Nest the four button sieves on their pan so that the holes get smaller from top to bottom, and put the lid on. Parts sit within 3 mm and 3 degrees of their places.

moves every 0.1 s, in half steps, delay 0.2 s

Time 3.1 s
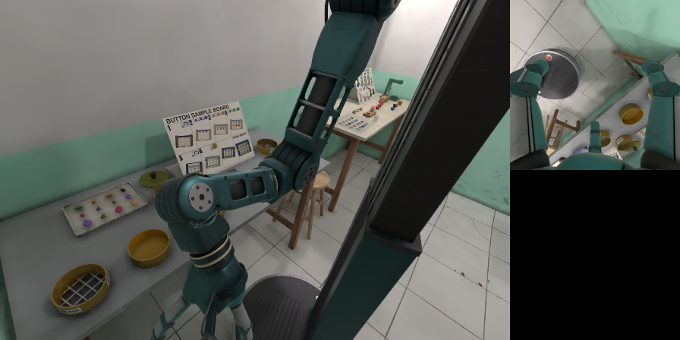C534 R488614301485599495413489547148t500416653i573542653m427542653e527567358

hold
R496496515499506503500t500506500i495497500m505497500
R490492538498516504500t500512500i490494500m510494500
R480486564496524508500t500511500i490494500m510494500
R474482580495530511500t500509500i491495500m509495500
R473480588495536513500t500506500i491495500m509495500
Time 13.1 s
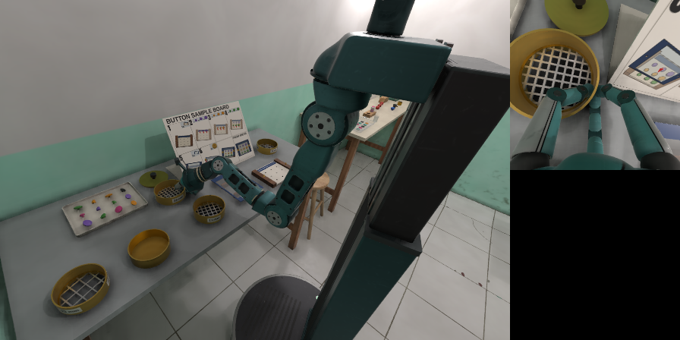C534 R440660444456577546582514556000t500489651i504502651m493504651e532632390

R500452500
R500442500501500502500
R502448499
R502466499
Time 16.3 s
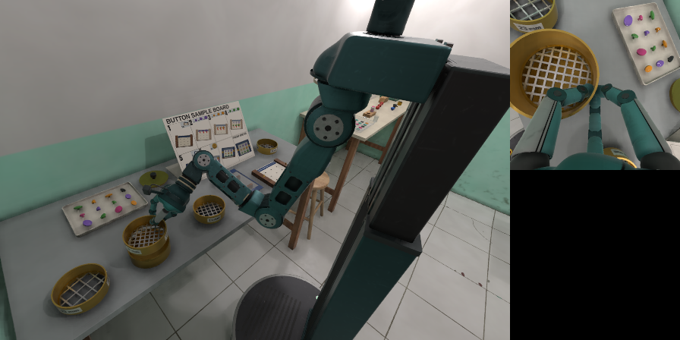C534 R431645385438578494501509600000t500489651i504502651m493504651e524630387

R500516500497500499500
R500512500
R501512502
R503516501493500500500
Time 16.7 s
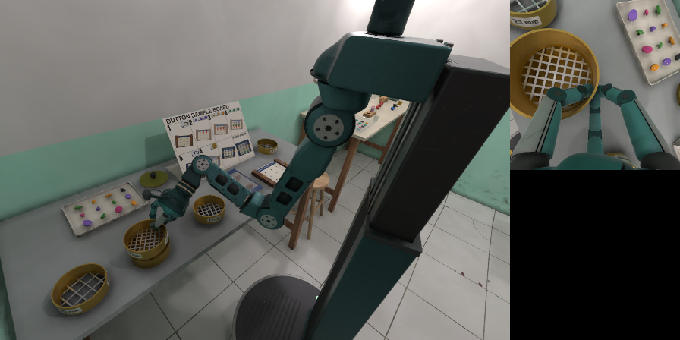C534 R431649384438578493501509600000t500489651i504502651m493504651e525630387

R501518502488500501500
R501516502
R498506501
Rm533481469
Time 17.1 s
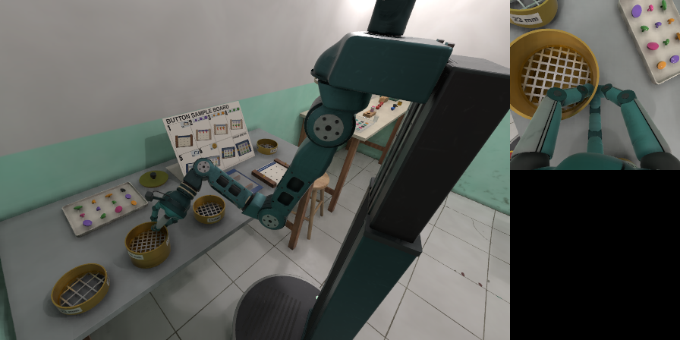C534 R431652384437577489501515599000t500489651i504502650m494504651e526631387

hold
R500504500
R500494500
R500484500499500498500
R499474498
R500470500
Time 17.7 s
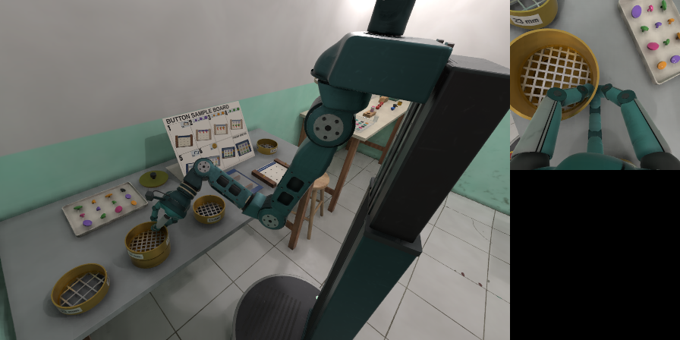C534 R431651384438578490501514599000t500489651i504502650m493504651e526630387

R500470500
R501474502
R500484500
hold
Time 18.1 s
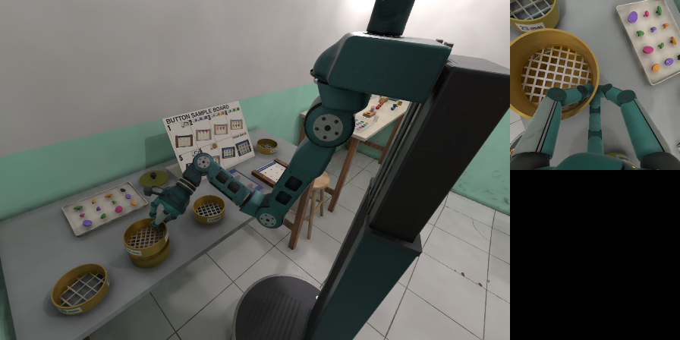C534 R431646384438578490501514599000t500489651i504502650m494504651e524630388

hold
hold
hold
R502498499507500500500
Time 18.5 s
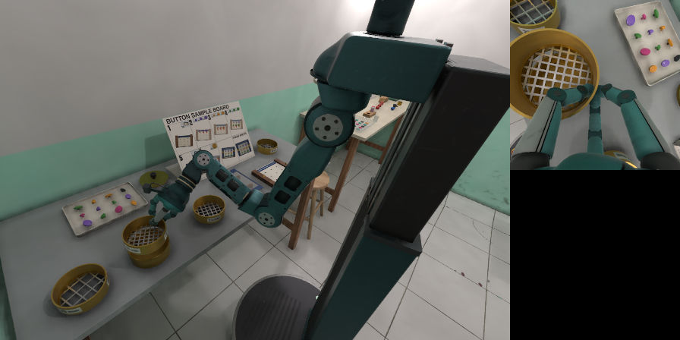C534 R431645384438578490501514599000t500489651i504502650m494504651e523630388

R501502497512500499500
R501510497510500501500
R501516497
R502518499
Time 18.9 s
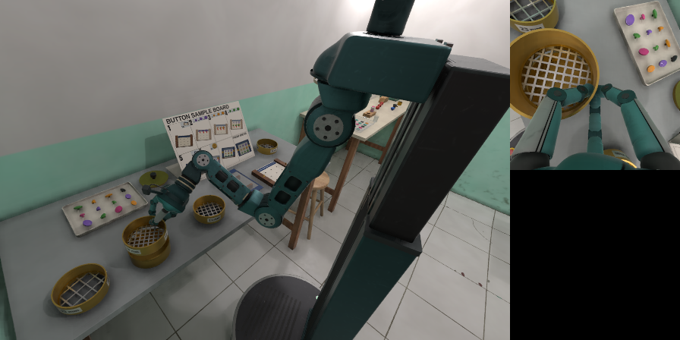C534 R431645384438579494501509600000t500489651i504502650m494504651e524630387

R500514500
R500512500
R500512500
R502516499493500500500
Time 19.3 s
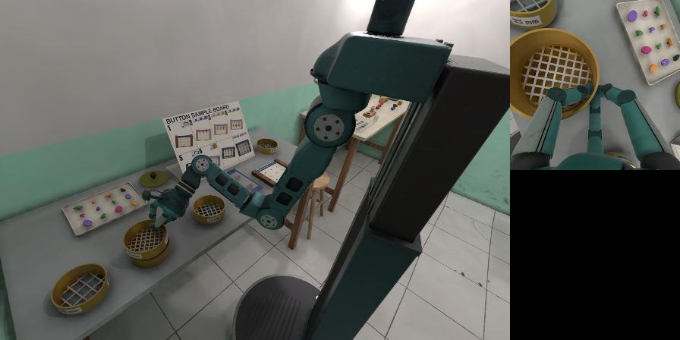C534 R431649384438578495501508600000t500490651i504502651m494504651e525630386

R502518499489500498500
R500514500492500498500
hold
hold
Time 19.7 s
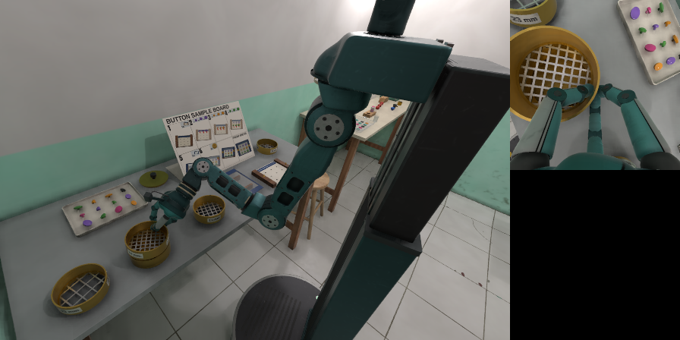C534 R431652384438578491501513599000t500490651i504502651m494504651e526630387

hold
R499496498
R499484498
R499474498
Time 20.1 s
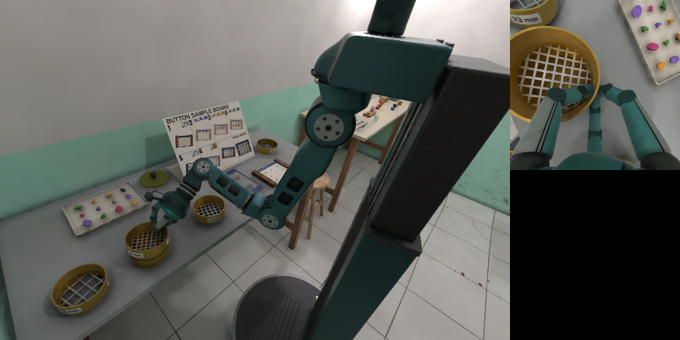C534 R431652384438578491501513599000t500490651i504502651m494504651e526630387

R499470498
R500472500
R500474500
R501482502
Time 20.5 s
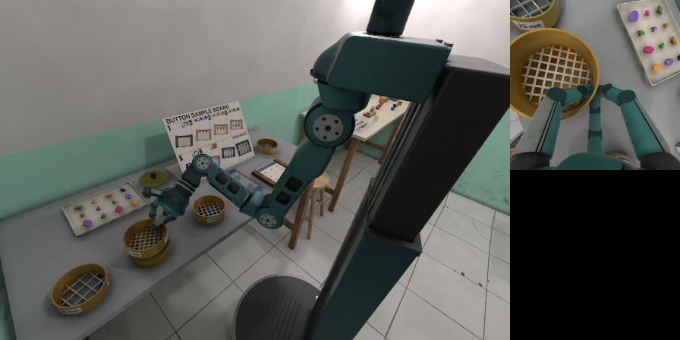C534 R431647384438578491501512599000t500489651i504502651m494504651e524630387

hold
hold
hold
hold
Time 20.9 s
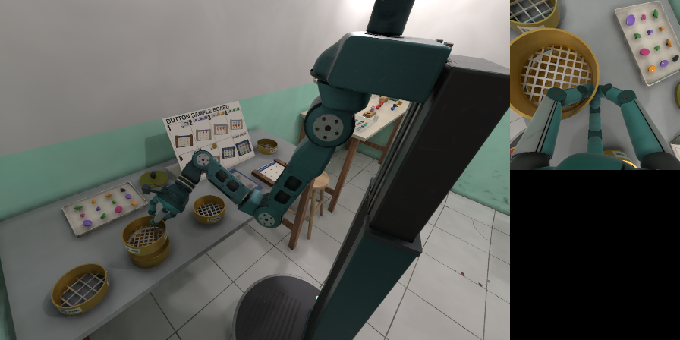C534 R431645384438578491501512599000t500489651i504502651m494504651e523630387

R502500499504500499500
R502502499511500498500
R502510499509500499500
R503516501
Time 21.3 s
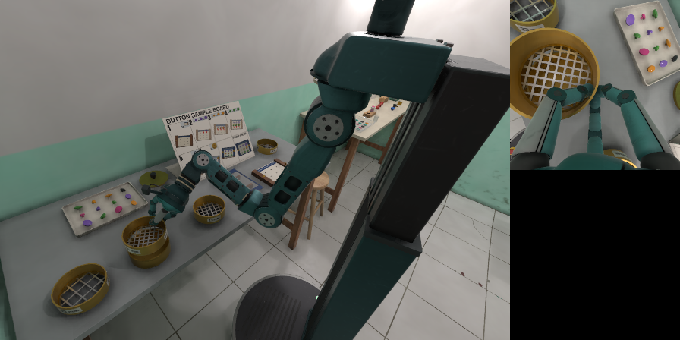C534 R431645384439579495501507600000t500489651i504502650m494504651e523630387

R503518501
R503514501
R500512500
R500512500
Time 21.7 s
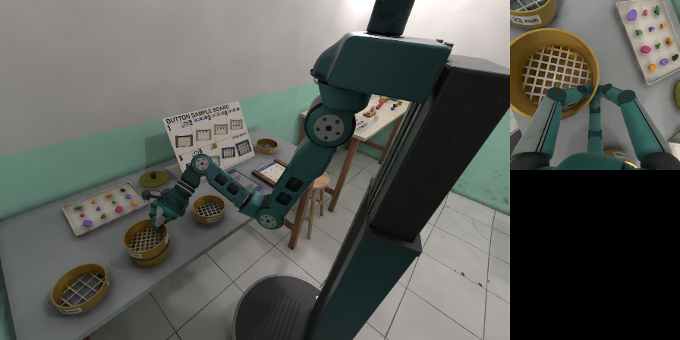C534 R431648384439579496501507600000t500489651i504502651m494504651e524630386

R500514500493500500500
R501518502488502501500
R501512502490502499500
hold
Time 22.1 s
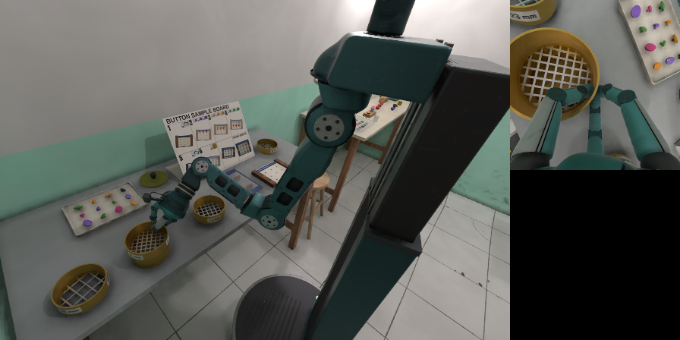C534 R431652384439579493502510599000t500490651i504502650m494504651e526630386

hold
R500504500500500500500t500522487i475486478m527485478
R500502500t500508496i491495494m510494494
Rt500499500i501500500m499500500
R499500498t500499500
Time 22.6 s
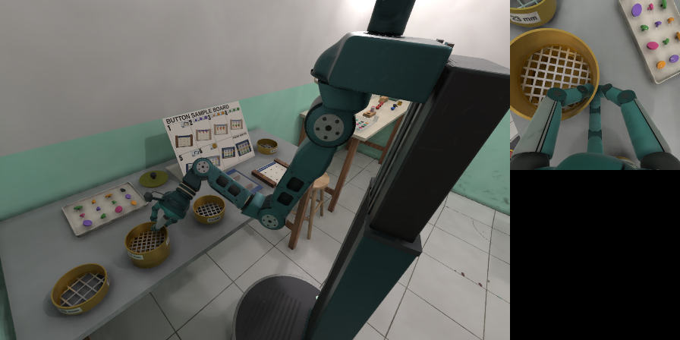C534 R431652384438578492502512599001t500488652i505503651m493504651e526631387

R499496498t500498500i501501500m499501500
R500490500t500498499i501501499m499501499
R506474501t500494500i506504500m495503500
R515458504t500488500i515509500m488507500
R533452517500506500500t500489501i515509501m487508501
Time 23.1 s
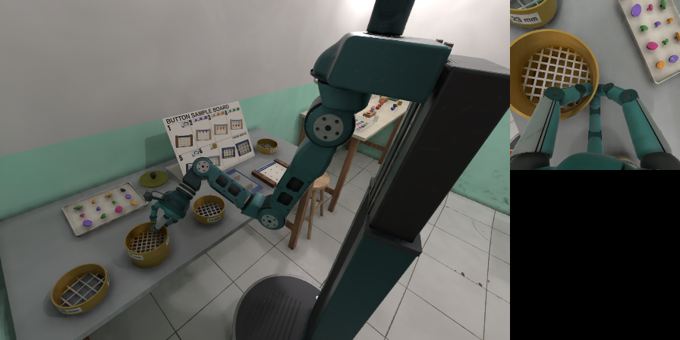C534 R431649384439578492502512599007t500485651i507504651m490506651e525630387

R551456533499514498500t500494501i511506501m491505501
R568474551499522498500i505503501
R577490561499526498500
R581500566500528500500
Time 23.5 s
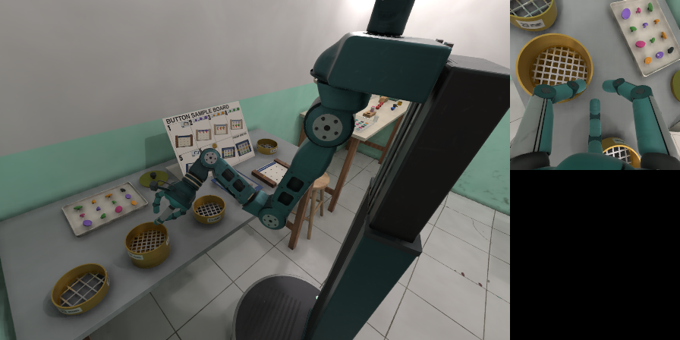C534 R439641389438579495508512599033t500475652i521512652m479512652e530632387

R582500568500530500500
R582502568499530498500
R581502566499530498500
R581502566500530500500
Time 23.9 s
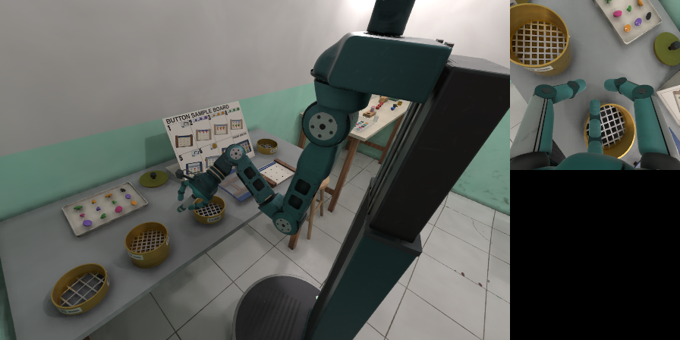C534 R458641405439579508530513594034t500475653i522513652m478513652e543633383

R582502565500530500500t500499500
R577504561499530498500
R571506559501528497500
R556508547501522497500
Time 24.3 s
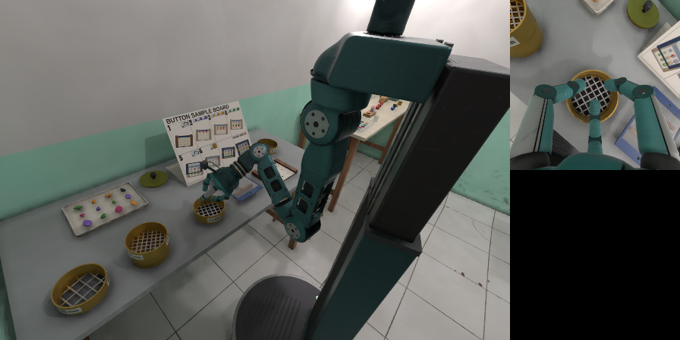C534 R475641418442579520549515586034t500474653i522513652m478513652e549633376

R541508535500516500500
R522506519
R510504508502504499500
R501500502
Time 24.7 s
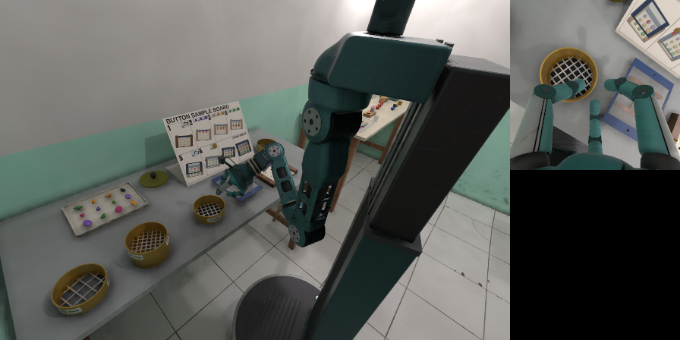C534 R484642425444579526558515580035t500474653i522513652m478513652e550633373

hold
hold
hold
R495520503t500505500i496498501m503498501
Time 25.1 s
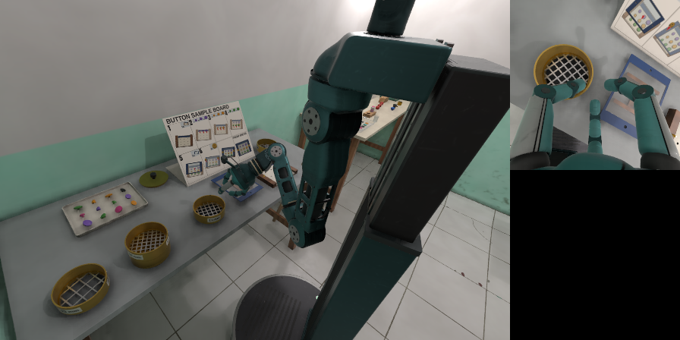C534 R484642425445579527559514579035t500474653i522513652m478513652e550633373

R489540505t500508497i491495496m509495496
R486554507t500502500i499499500m501499500
R484556508t500504499i495497498m505497498
R486554507t500511496i487492494m513492494
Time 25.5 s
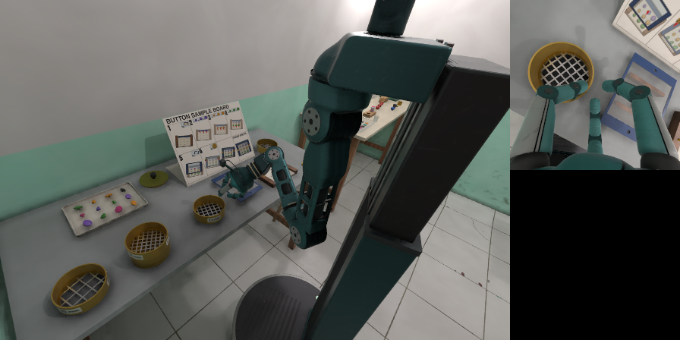C534 R482649426445579527559514579022t500480651i516510650m484509651e551633371

R489544505t500502500i498499500m502499500
R494526502t500496502i505503503m495503503
Rt500492503
Rt500496501i505503502
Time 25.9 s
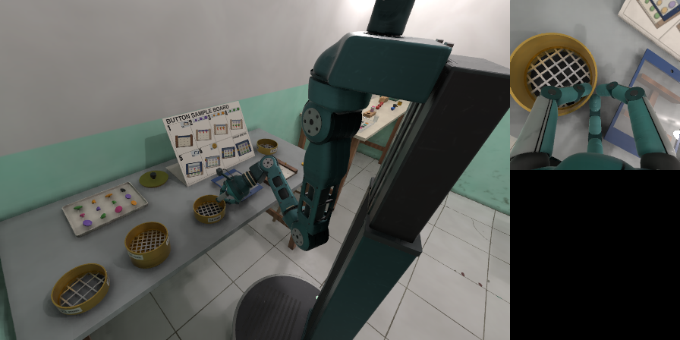C534 R480658428445579527559514579015t500482651i513508650m487508650e552633370

hold
Rt500503500i498499500m503498500
Rt500505500i496498500m505497500
hold
Rt500505500i496498500m505497500
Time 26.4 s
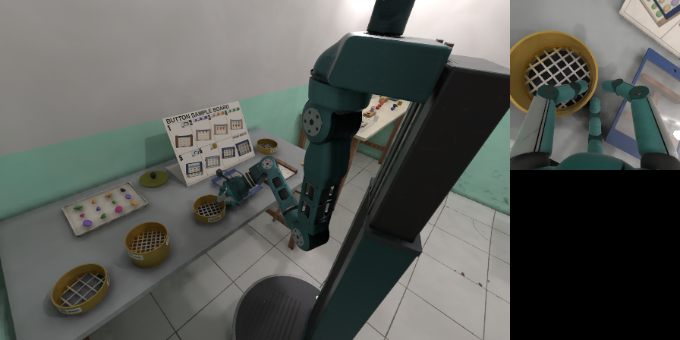C534 R480658428445579527559514579023t500480652i517510652m483510653e552633370

Rt500505500i496498500m505497500
Rt500505500i496498500m505497500
Rt500505500i496497500m505497500
Rt500500499i496497500m505497500
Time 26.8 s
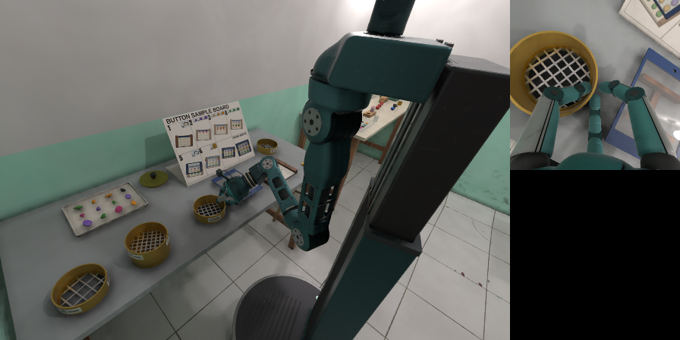C534 R480658428445579527559514579011t500486653i513507653m489506653e552633370

Rt500499499i495497500m506497499
Ri495497500
Ri495497500
Rt500511495i486492491m516491490
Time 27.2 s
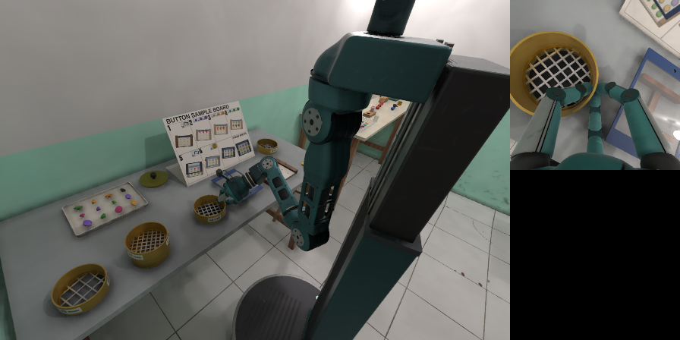C534 R480658428445579527559514579005t500486652i508505653m493504654e552633370

Rt500522487i474485477m529484476
Rt500530480i466480464m537479462
Rt500528481i467481466
Rm537479463
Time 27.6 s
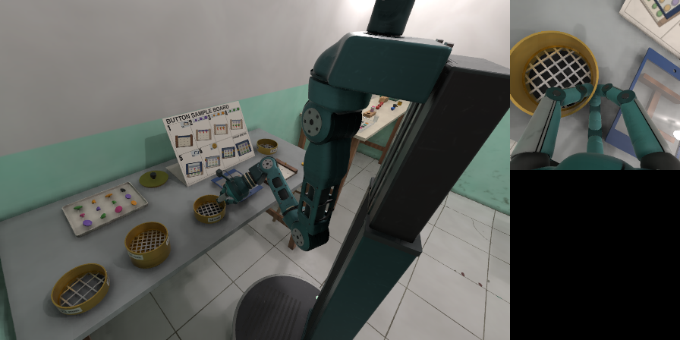C534 R480658428445579527559514579000t500489651i504502651m494503653e552633370

R500494500
R500476500
R500454500
R500444500
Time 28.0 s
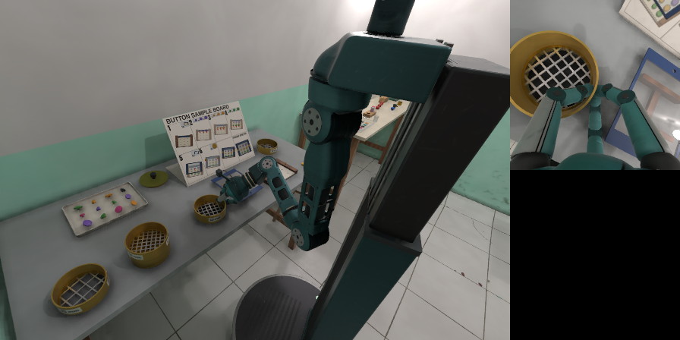C534 R480657428445579527559513579000t500489651i504502651m494503653e552633370

R500448500
R500466500
hold
hold
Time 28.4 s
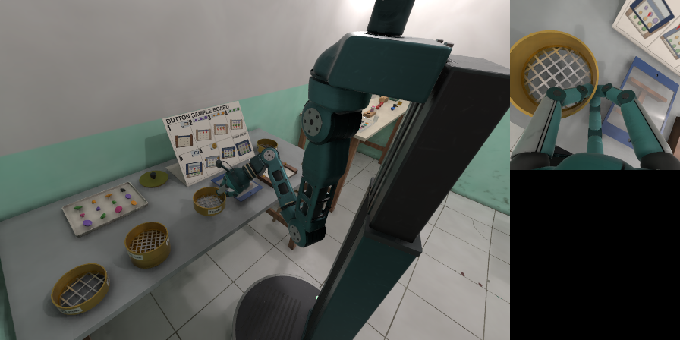C534 R480647428445579527559513579000t500489651i504502651m494503653e550633374

R500498500498500501500
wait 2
R484488487498494501500
R465476473500486500500
R446464459500478500500
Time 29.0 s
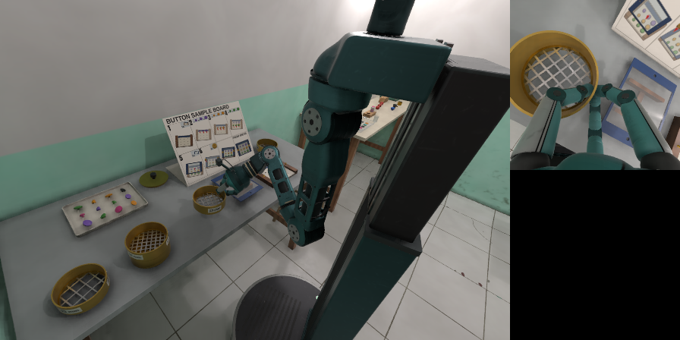C534 R480647427445579527559514579000t500489651i504502651m494503653e550633375

R434458448502474499500
R424454440502470499500
R422454437502468499500
R418462435500468500500
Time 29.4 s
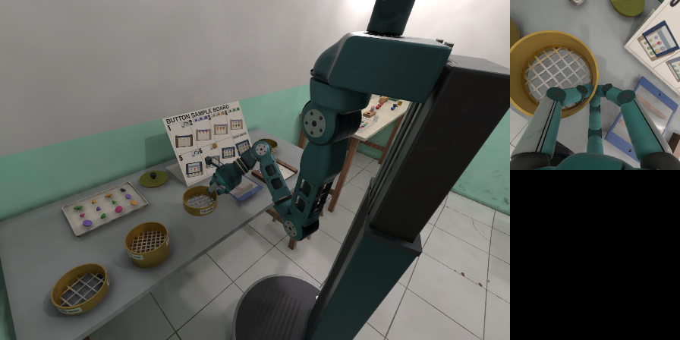C534 R468639418443580519546512588000t500489651i504502651m494503653e543633383

R417470430500470500500
R416482426500472500500
R420490424503472501500
R424498423503472501500
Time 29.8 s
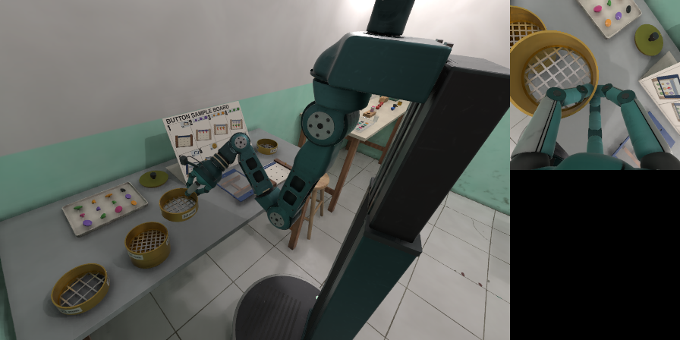C534 R448632402441580507524509597000t500489651i504502651m494503653e529631390

R434500426500472500500
R447502439498476501500
R463502455498482501500
R482502476
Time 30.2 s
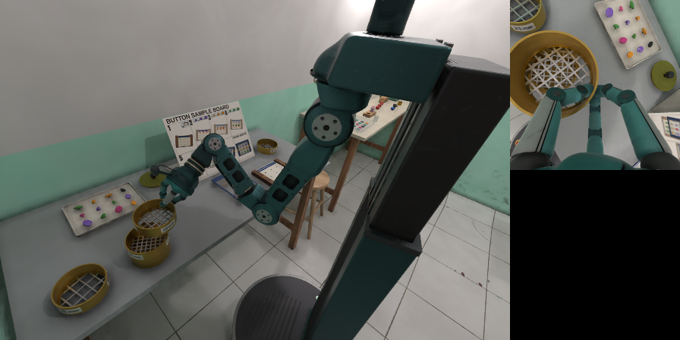C534 R434632387441581497506507600000t500489651i504502651m494503653e518628389

R494500492498496501500
R500500500
R501498502
R501500502
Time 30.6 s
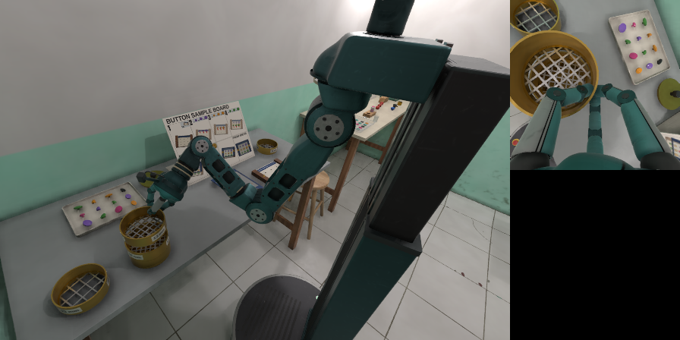C534 R432633384441580495501507600000t500489651i504502651m494503653e516627389

R500512500
R498524501
R500524500
R501516502
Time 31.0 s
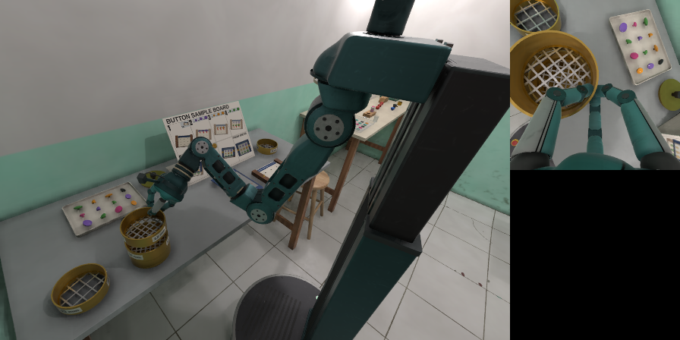C534 R431636384441580495501508600000t500489651i504502651m494503653e518628389

R500512500
R500512500497500499500
R503516501493500500500
R504518502488502501500
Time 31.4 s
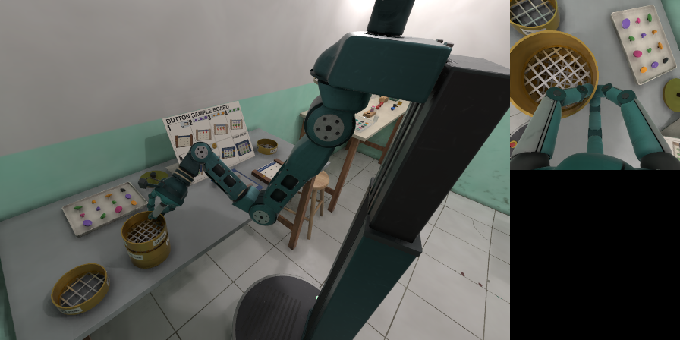C534 R431639384441580494501508600000t500489651i504502651m494503653e519628388

R502512503490502499500
hold
hold
hold
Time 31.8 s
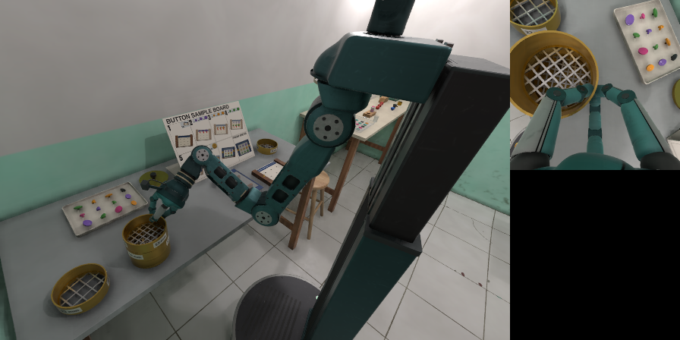C534 R431642385441580491502513599000t500489651i504502651m494503653e521629388

R500502500500500500500t500515492i482489486m521488485
Rt500499500i499500500m501500500
Ri501500500m499500500
R500500500t500499500i501500500m499501500
R500498500t500499499i501500499m499501499
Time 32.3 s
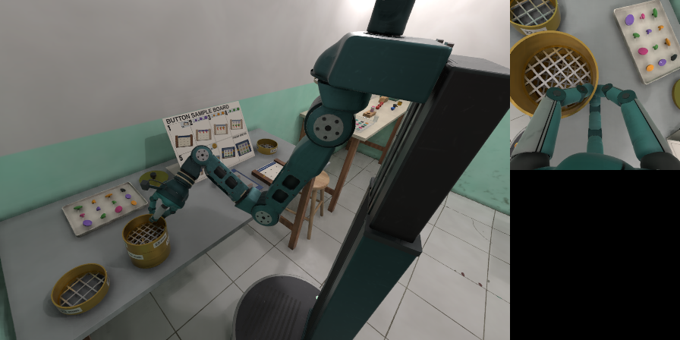C534 R431642385441580491502513599001t500487652i506503652m493504653e521629388

R502492499t500498499i501501499m498501499
R506472501t500491500i509505500m489506499
R513452505t500484501i515508501m483510499
R530450530501508502500t500488501
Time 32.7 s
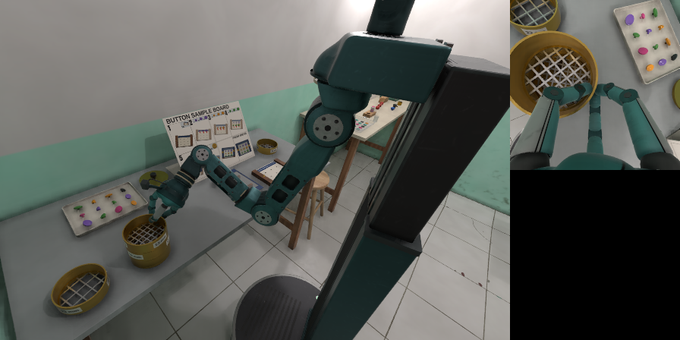C534 R432641385441580491502513599006t500485651i507504651m491505653e520629389

R547464555501516502500t500495501m493504500
R560484575501522502500t500502500i504502500
R565498586503526501500m501499500
R567506592503528501500
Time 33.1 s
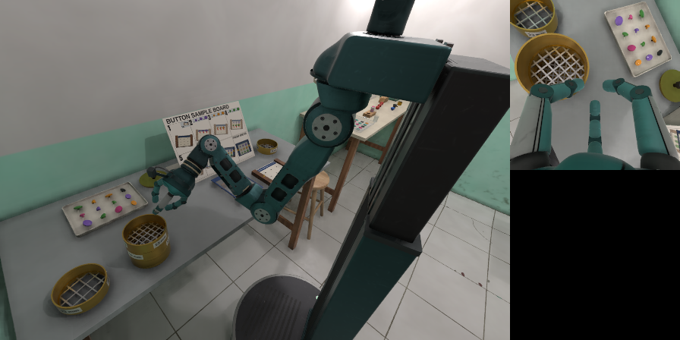C534 R439632392440580495509513599036t500472652i521512652m476514652e523629391

R565508593503528501500
R564508592503528501500
R564508592503528501500
R564506592501528502500
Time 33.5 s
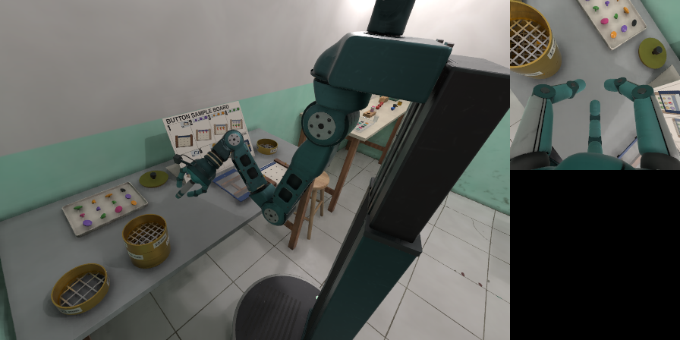C534 R454633414439579510530512595035t500474652i522513652m477513652e533631392

R565506593501530502500
R565508593503530501500
R564508592503528501500
R564506592503528501500
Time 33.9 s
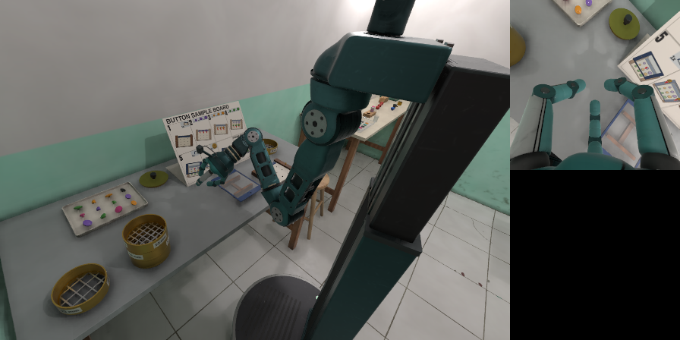C534 R466634431441578520546512588035t500474652i522513652m477513652e539632392

R564506595504530502500
R564506595504530502500
R565508593503528501500
R564508592503528501500
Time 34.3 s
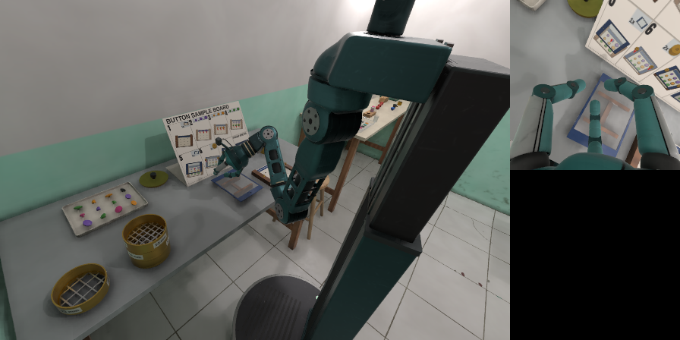C534 R480635450445577533562512577035t500474652i522513652m477513652e542632395

R563506593503528501500
R563506593503530501500
R564506592503530501500
R564508592503528501500
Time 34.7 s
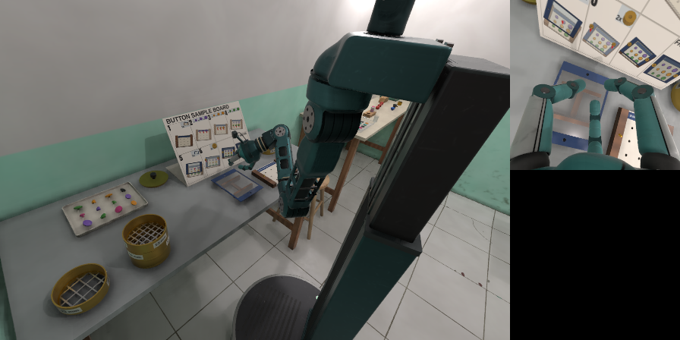C534 R494637469452576544576511564035t500474652i522513652m477513652e544631401

R564506592503528501500
R564506592503528501500
R565506593503530501500
R564506592503530501500
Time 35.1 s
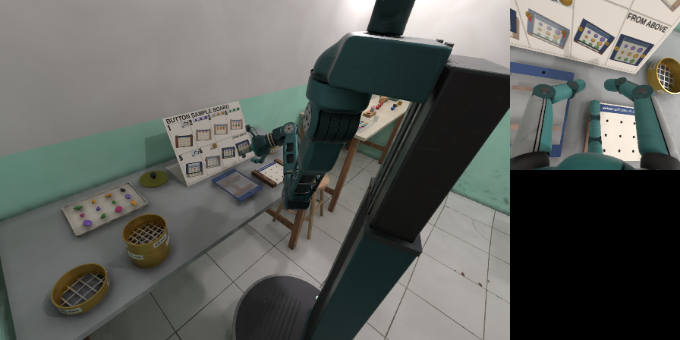C534 R508638489461575554587512547035t500474652i522513652m477513652e547628409

R564506592503528501500
R564506592503528501500
R563506593503528501500
R562508593502528503500
